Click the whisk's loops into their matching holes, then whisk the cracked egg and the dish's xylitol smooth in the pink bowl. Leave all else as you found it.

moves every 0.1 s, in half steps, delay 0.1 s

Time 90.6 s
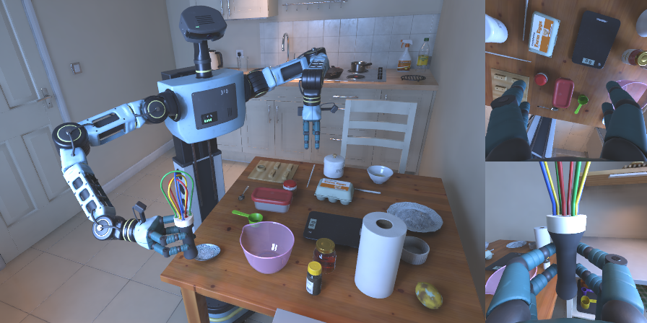C527 R456629396597500478478500403021t519482629i519519630m481519630r481482630e365585459 L560617512502600499484500401112t519566631i519434631m481434631r481566631e576561587

L611532563495518491500
L623534570496522489500
L629536572496522489500
L629536575497522488500
L629538575497522488500
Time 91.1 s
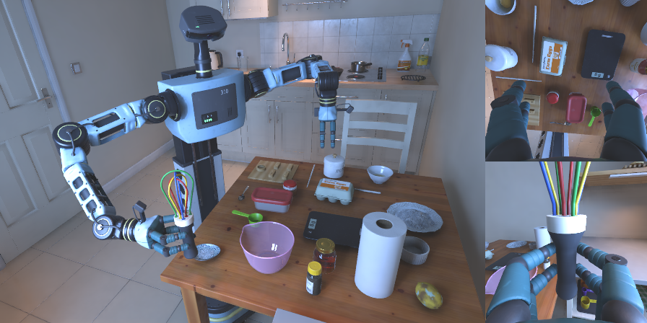C527 R457628396597500478478500403021t519482629i519519630m481519630r481482630e365585459 L583624524506600495470497405112t519566631i519434631m481434631r481566631e573571603

L629536575496522486500
L632538575496522486500
L632536575496522486500
L632536575496522486500
L631536574496522486500
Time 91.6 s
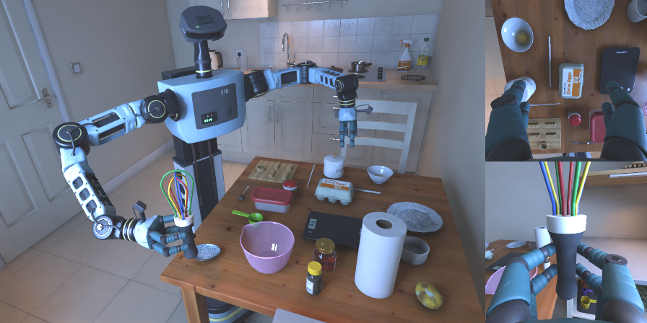C527 R457628396597500478478500403021t519482629i519519630m481519630r481482630e365585459 L606631536512599491458497409112t519566631i519434631m481434631r481566631e569578612

L632536575496522486500
L631536574496522486500
L631536574496522486500
L627538571496522486500
L614550563496518486500
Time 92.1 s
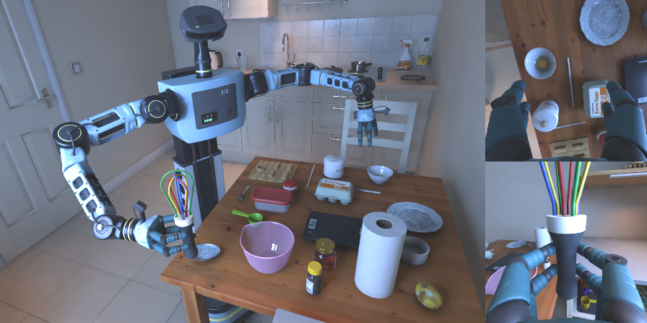C527 R457628396597500478478500403021t519482629i519519630m481519630r481482630e365585459 L634639551517597485443498418112t519566631i519434631m481434631r481566631e569579612

L595568551497516488500
L566594532
L542618518
L522632505
L513634500
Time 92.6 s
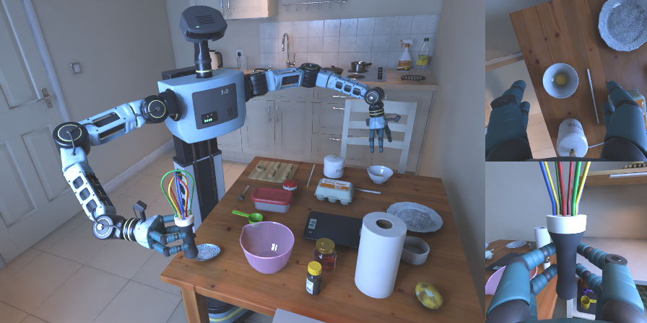C527 R457628396597500477477500403021t519482629i519519630m481519630r481482630e365585459 L647657557520597483437499422112t519566631i519434631m481434631r481566631e573579603

L507612498
L504586498
L501552498
L498526499
hold
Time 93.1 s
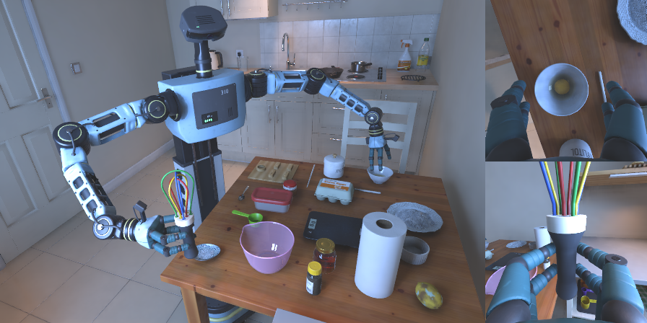C527 R457628396597500477477500403021t519482629i519519630m481519630r481482630e365585459 L648673557521596483437500422112t519566631i519434631m481434631r481566631e576584595

hold
hold
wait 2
Rt500528486i501456467m501456469r501543467 L501504506
L502510510
L506518512498500499500
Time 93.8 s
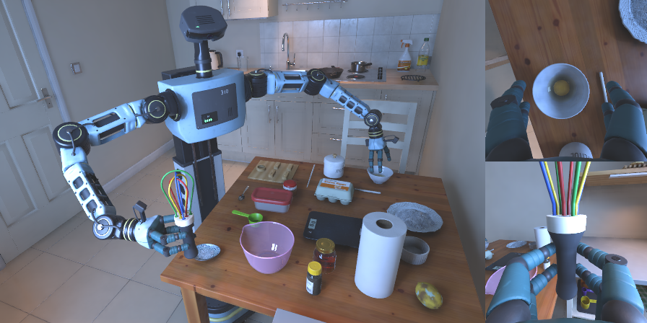C527 R457628396597500477477500403021t519482629i519519630m481519630r481482630e365585459 L648675557521596483437500422112t519566631i519434631m481434631r481566631e576584595

L507526513
L504534511
L502536507
L499538504
L499538504
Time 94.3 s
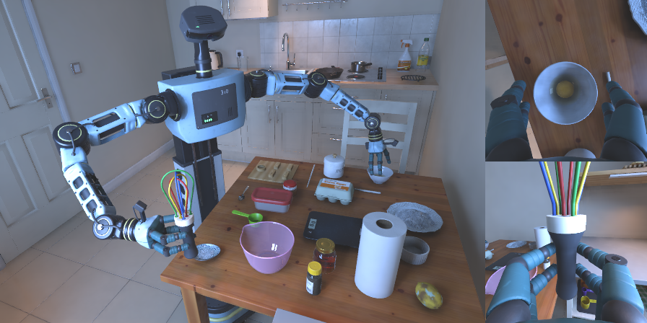C527 R457628396597500477477500403021t519482629i519519630m481519630r481482630e365585459 L649680558521596482437500422112t519566631i519434631m481434631r481566631e576588592

L499532502
L499526502
hold
hold
hold
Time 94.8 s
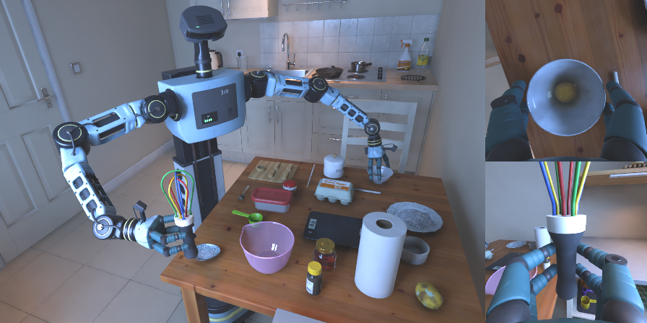C527 R457628396597500477477500403021t519482629i519519630m481519630r481482630e365585459 L649686559521596482437500422112t519566631i519434631m481434631r481566631e576592589

hold
Lt500494500i500506500m500506500r500494500
Lt500488500i500512500m500512500r500488500
Lt500488500r500488500
Lt500499501i500501501m500501501r500498501
Lt500496503i500509504m500508504r500493503
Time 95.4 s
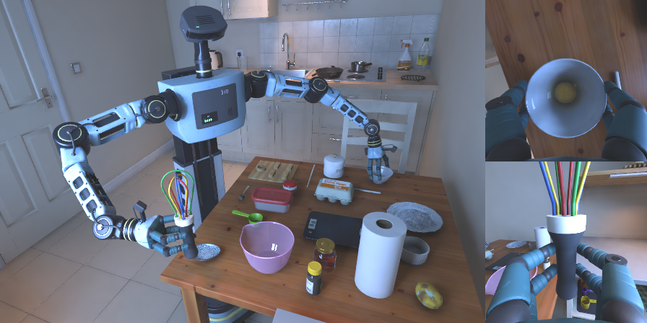C527 R457628396597500477477500403021t519482629i519519630m481519630r481482630e365585459 L649686558521596482437500422106t519560630i519438630m481438630r481560630e576592589

Lt500491503i500517505m500517505r500486504
Lt500488503i500520505m500520505r500482504
hold
hold
Li500518503
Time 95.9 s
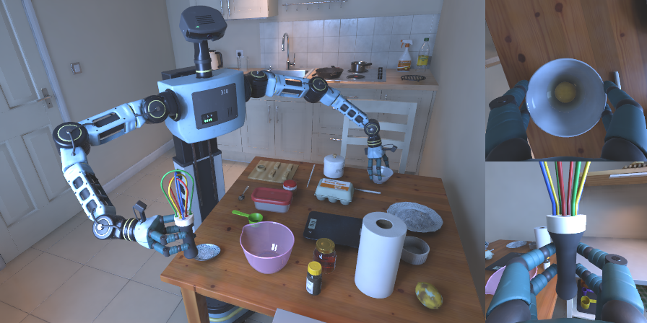C527 R457628396597500478478500403021t519482629i519519630m481519630r481482630e365585459 L649686559522596482437500422104t519560632i519439632m481439632r481559632e576592589

hold
hold
hold
hold
hold
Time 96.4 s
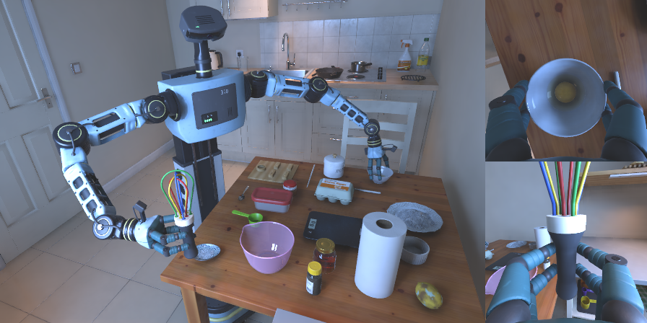C527 R457628396597500477477500403021t519482629i519519630m481519630r481482630e365585459 L649686559522596482437500422104t519560632i519439632m481439632r481560632e576592589

hold
hold
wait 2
L497492500
L497480500
L496454502
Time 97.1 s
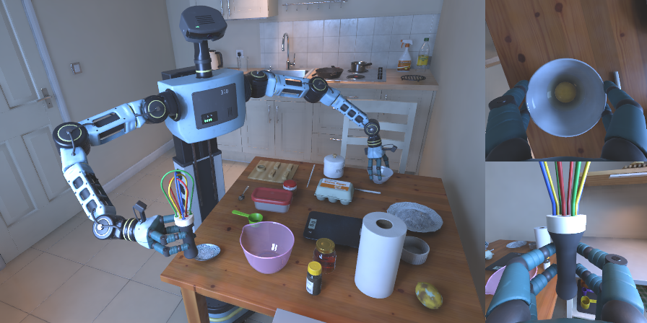C527 R457628396597500477477500403021t519482629i519519630m481519630r481482630e365585459 L649685558522596482437500422104t519560632i519439632m481439632r481560632e576591590

L496426505
L492394507
L489370507
L488356508
L488352508
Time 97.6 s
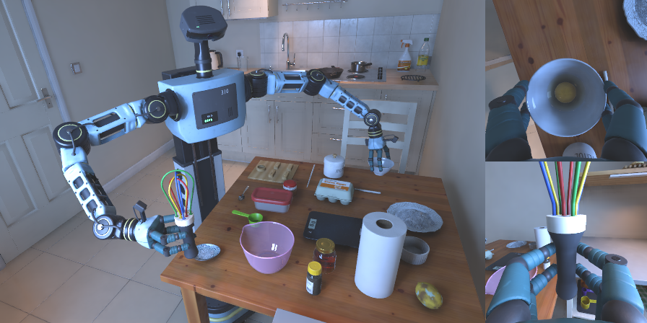C527 R457628396597500478478500403021t519482629i519519630m481519630r481482630e365585459 L648669559522596482437500422104t519560632i519439632m481439632r481560632e574582601

L490372510
L491398508
L495434506
hold
hold
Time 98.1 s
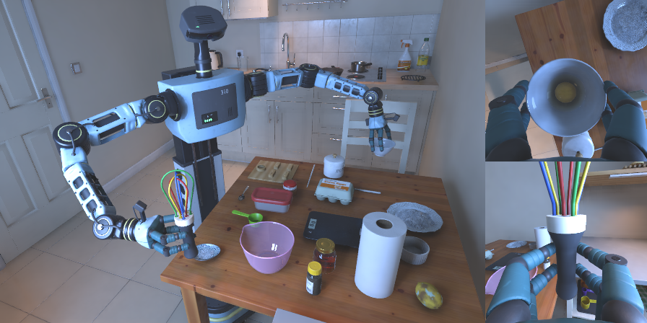C527 R457628396597500478478500403021t519482629i519519630m481519630r481482630e365585459 L647648560522596482437500422104t519560632i519439632m481439632r481560632e571579609

hold
hold
L497496500
hold
L496496499
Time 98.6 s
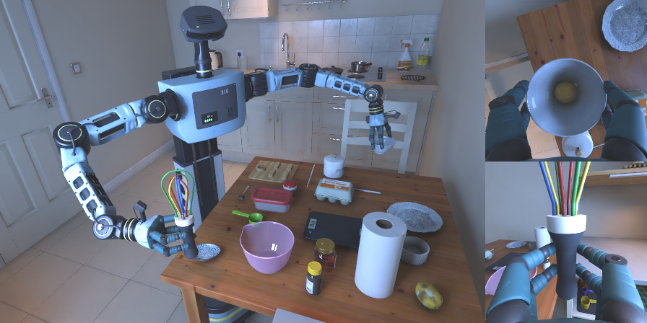C527 R457628396597500477477500403021t519482629i519519630m481519630r481482630e365585459 L647647560522596482437500422104t519560632i519439632m481439632r481560632e571579609

Ri501456467m501456468r501543468 L496496499
hold
hold
hold
L486496492500504500500
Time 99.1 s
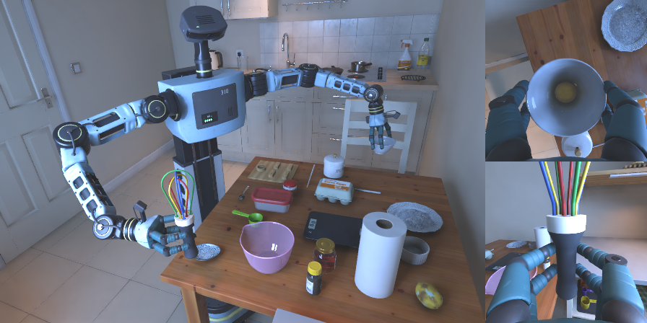C527 R457628396597500477477500403021t519482629i519519630m481519630r481482630e365585459 L647647560522596482437500422104t519560632i519439632m481439632r481560632e571579609

L471496479500508500500
L446496459500514500500
L424498442500522500500
L405498427500526500500
L396498419500530500500
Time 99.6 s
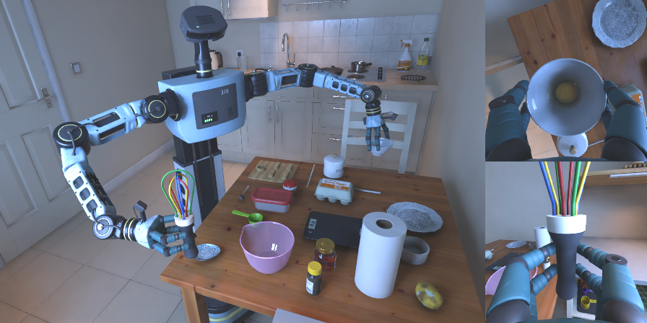C527 R457628396597500477477500403021t519482629i519519630m481519630r481482630e365585459 L637647552520596481430500429104t519560632i519439632m481439632r481560632e569580612

L391496415500530500500m501517503r501483503
L389496414499532502500
L389496414499532502500
L389498414499532502500
L389498414499530502500
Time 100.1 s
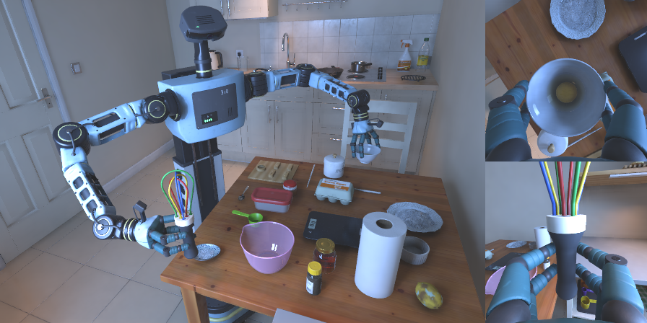C527 R457628396597500477477500403021t519482629i519519630m481519630r481482630e365585459 L616647535516596477417501444104t519560632i519439632m481439632r481560631e569580612

L388498413499530502500
Re498502499 L389498414500530503500e522488459
L389498414500532503500e524484450
L391496415500532500500e526482442
L391498415500532500500e527484434
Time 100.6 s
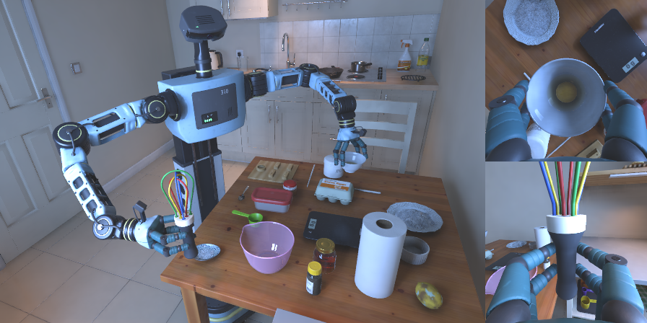C527 R457628396597500477477500403021t519482629i519519630m481519630r481482630e365585459 L597647519511596475408500460104t519560632i519439632m481439632r481560631e573578605

L391498415500532500500e526482426
L389498414499530502500
L391498415499530502500
L391498415499530502500
L391498415499532502500
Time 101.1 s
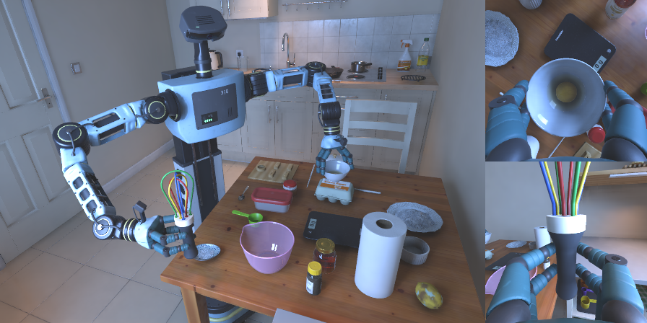C527 R457628396597500477477500403021t519482629i519519630m481519630r481482630e365585459 L574647501506596474402501482104t519560632i519439632m481439632r481560631e577575589

L391498415499532502500
L391496415499532502500e502486389
L391498415499530502500e494488383
L389496414499530502500e487490382
L391498415499530502500e480498384
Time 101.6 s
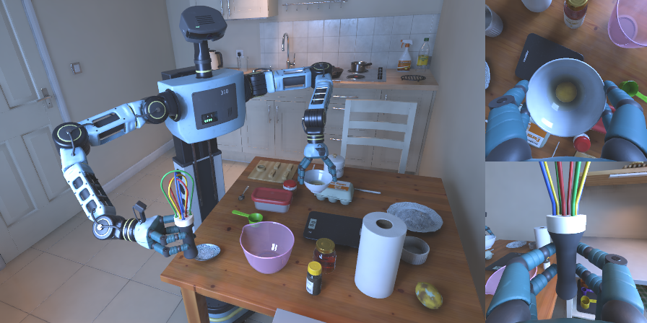C527 R457628396597500477477500403021t519482629i519519630m481519630r481482630e365585459 L553648484499596473400500503104t519560632i519439632m481439632r481560631e578572568

L391496415497532500500e472500385
L391496415497532500500t499489502i501518503m501517503r501483503e465504387
L391498415497532500500e456504388
L392498414497530500500
L392498414497530500500
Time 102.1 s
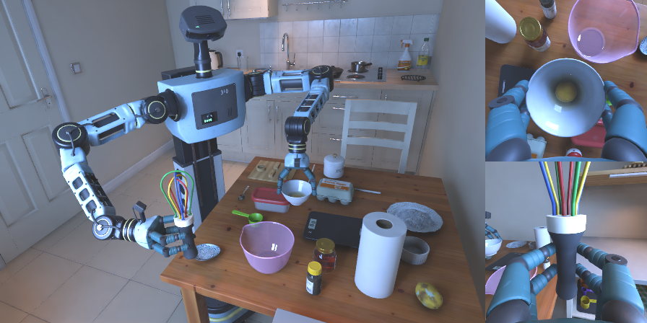C527 R457629396597500477477500403021t519482629i519519630m481519630r481482630e365585459 L534648468495596474402500522104t518560631i519440632m481440632r481560631e571572545

L397498415496528502500
L407502415488524506500
L420512418480520509500
L437520416467512512500
Rt499528487i501456467m501456468r501543468 L451526417458506517500
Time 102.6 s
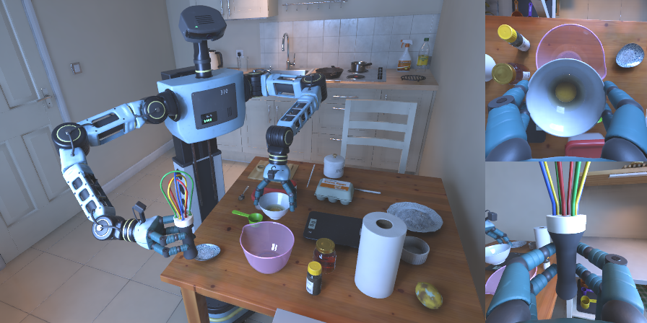C527 R456629396597500477477500403021t519482629i519519630m481519630r481482630e365585459 L513649450486594469408500539104t518560631i519440632m481440632r481560631e560577530

Ri501456467m501456468r501543468 L461524420451502520500
L467518423446500523500
L472510429444500522500
L476504437443500523500
L480502451446500523500
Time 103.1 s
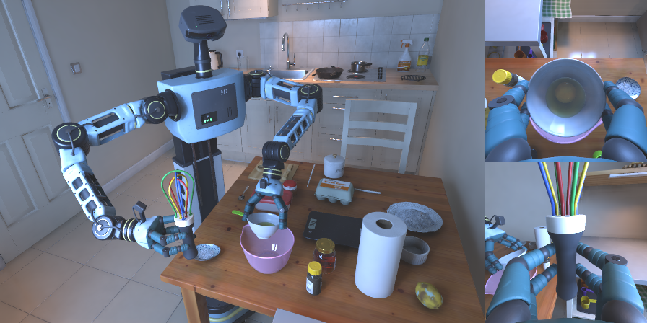C527 R457629396597500477477500403021t518481630i519519630m481519630r481482630e365585459 L506653433474576440408500540104t518560631i519440632m481440632r481560631e558587529

L485502465448500523500
L490504477451500520500
L496506486451500520500
L501508498454500519500
L507510508454500519500
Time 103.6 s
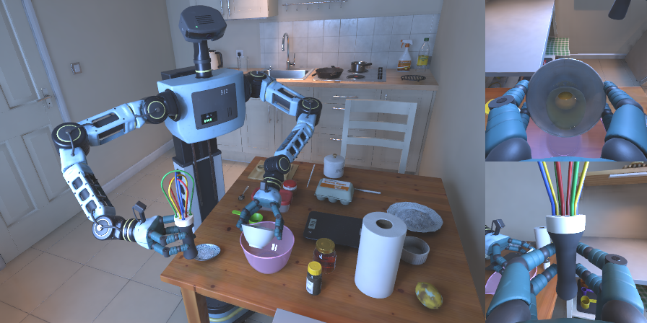C527 R457629396597500478478500403021t518481630i519519630m481519630r481482630e365585459 L503653427465552422408500540104t518560631i519440632m481440632r481560631e558605536

L512510514454498519500
L513510518454498519500
L515508522454498519500
L517504524452498518500
L514498524452498518500e451570548
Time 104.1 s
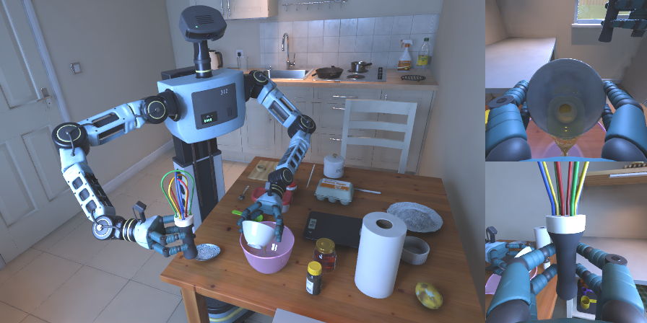C527 R457629396597500478478500403021t518481630i519519630m481519630r481482630e365585459 L504654429460519410409499541104t518560631i519440632m481440632r481560631e551625549

L514494524454496519500e459550532
L514490524454496519500
L515484522454496519500
L512480523454498519500e477512494
L510472523454500519500e480506484
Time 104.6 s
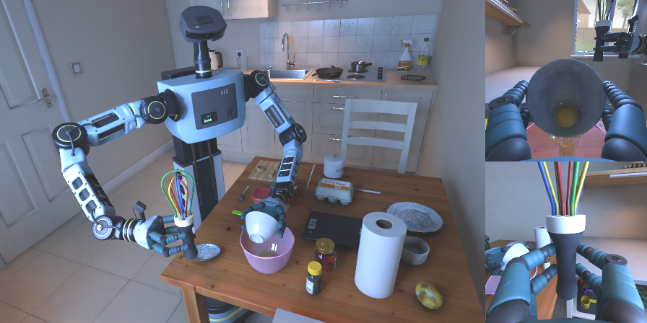C527 R457629396597500477477500403021t518481630i519519630m481519630r481482630e365585459 L506652433460489409408500540104t518560631i519440632m481439632r481560631e545633553

L510464523454500519500e485500478
L508456522454500519500e484498472
L508450522457498519500e485494470
L509448520458498517500e485492468
L506454518466500514500
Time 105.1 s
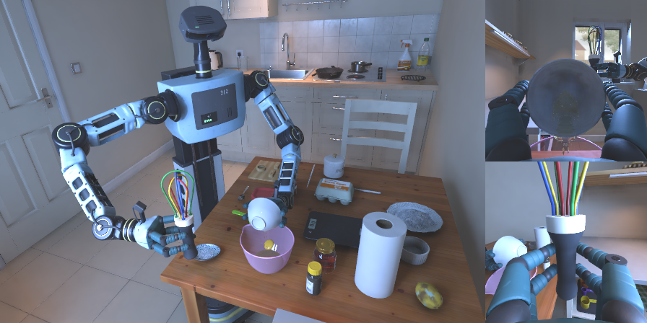C527 R457629396597500477477500403021t518481630i519519630m481519630r481482630e365585459 L507644437464458417408500540104t518560631i519440632m481439632r481560631e542632549

L506466515474500510500
L502478510484500507500
hold
hold
hold
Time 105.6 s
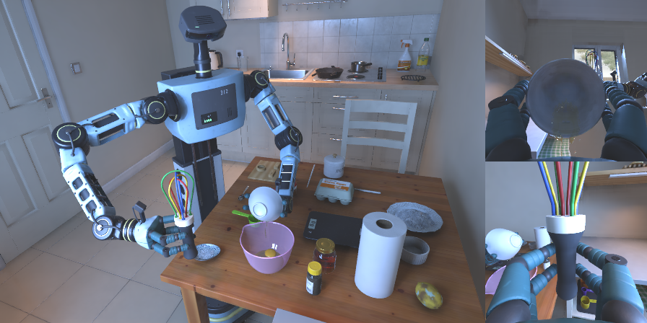C527 R457629396597500477477500403021t518481630i519519630m481519630r481482630e365585459 L508638439467445424408500540104t518560631i519440632m481439632r481560631e541632547

hold
hold
hold
hold
hold
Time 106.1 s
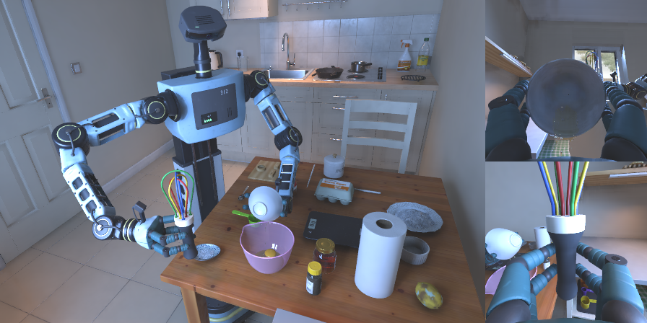C527 R457629396597500477477500403021t518481630i519519630m481519630r481482630e365585459 L508638439467444424408500539104t518560631i519440632m481439632r481560631e541632547

hold
hold
L503498505
hold
hold
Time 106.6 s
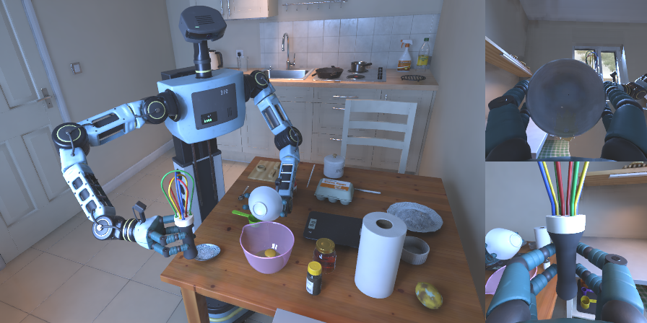C527 R457629396597500477477500403021t518481630i519519630m481519630r481482630e365585459 L509638439467444424408500539104t518560631i519440632m481439632r481560631e541632547

hold
hold
hold
hold
Rt501528486
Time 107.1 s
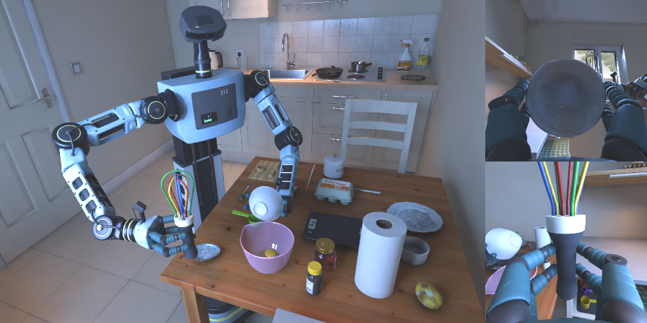C527 R457629396597500477477500403021t518481630i519519630m481519630r481482630e365585459 L509638439467444424408500540104t518560631i519440632m481439632r481560631e541632547

hold
hold
hold
hold
hold
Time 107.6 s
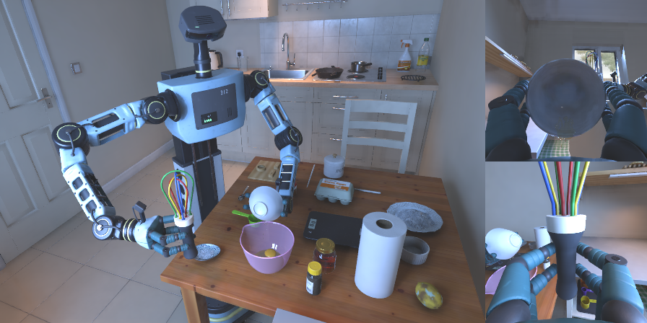C527 R457629396597500477477500403021t519481630i519519630m481519630r481482630e365585459 L509638439467444424408500539104t518560631i519440632m481439632r481560631e541632547

hold
hold
hold
hold
hold
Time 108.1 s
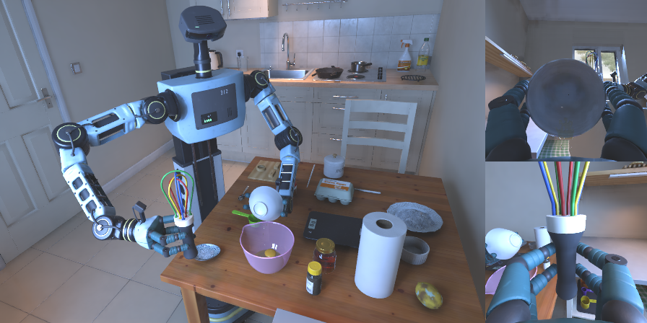C527 R457629396597500477477500403021t519481630i519519630m481519630r481482630e365585459 L509638439467444424408500539104t518560631i519440632m481439632r481560631e541632547

hold
hold
hold
hold
hold
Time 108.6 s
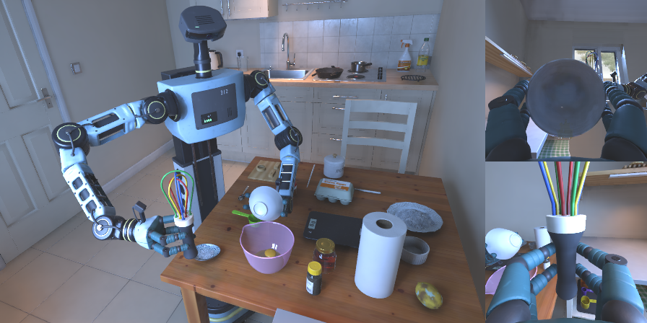C527 R457629396597500477477500403021t519481630i519519630m481519630r481482630e365585459 L509638439467444424408500539104t518560631i519440632m481439632r481560631e541632547

hold
hold
hold
hold
hold
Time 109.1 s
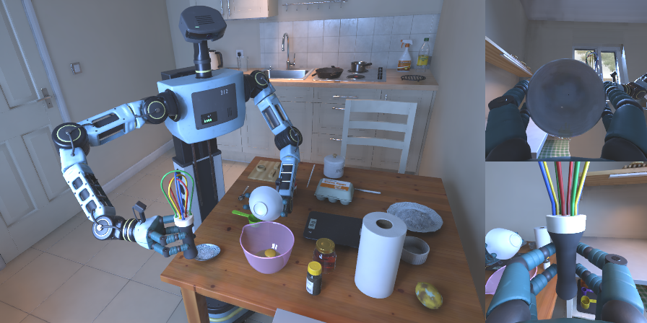C527 R457629396597500477477500403021t519481630i519519630m481519630r481482630e365585459 L509638439467444424408500539104t518560631i519440632m481439632r481560631e541632547

hold
hold
hold
hold
hold
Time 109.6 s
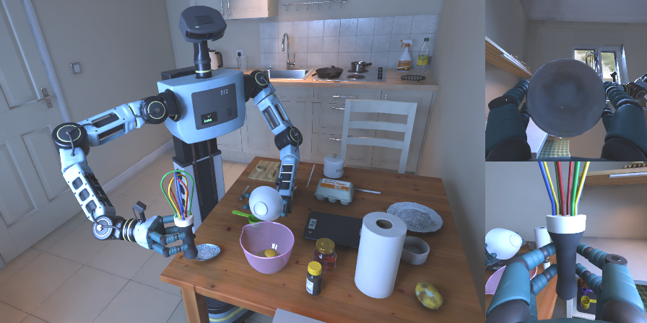C527 R457629396597500477477500403021t519481630i519519630m481519630r481482630e365585459 L509638439467444424408500539104t518560631i519440632m481439632r481560631e541632547

hold
hold
hold
hold
hold
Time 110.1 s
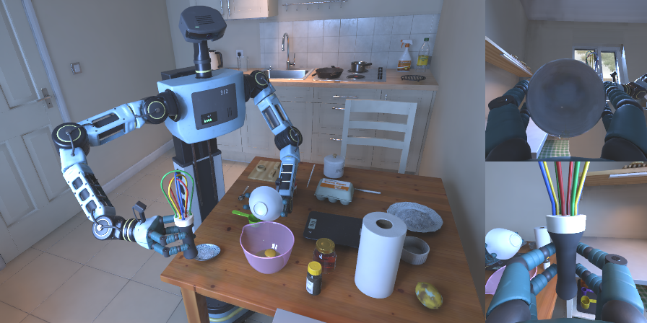C527 R457629396597500477477500403021t519481630i519519630m481519630r481482630e365585459 L509638439467444424408500539104t518560631i519440632m481439632r481560631e541632547

hold
hold
hold
hold
hold
